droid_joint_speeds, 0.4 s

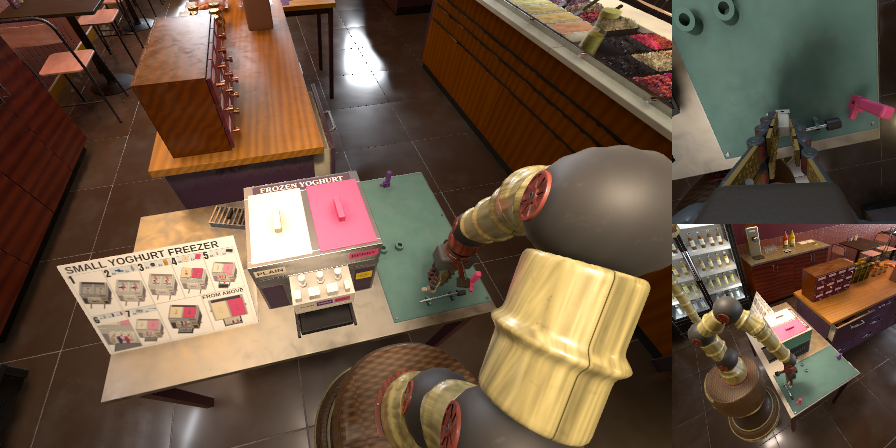R joints 33 -12 53 110 0 29 -23, 342 -203 77, 0 0 -100, -18 -98 0, 16. Torso joints 132. Base. Camera 45 174 888, 57 -12 -81, -21 -98 0

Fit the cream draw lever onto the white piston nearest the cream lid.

[-0.01, -0.06, -0.05, 0.04, 0.00, 0.07, 0.05, 1.00, 0.000, 0.000, 0.000, 0.000]
